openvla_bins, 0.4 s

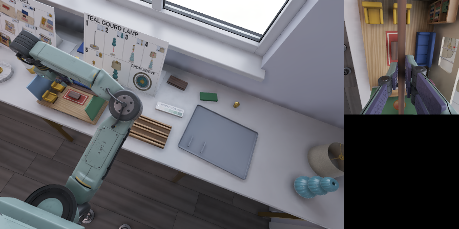R -466 -144 832, -6 29 96, 35 -89 29, 11. Base. Camera 911, 12 -43 -90

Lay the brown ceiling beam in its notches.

129 126 130 104 118 129 13 128 128 128
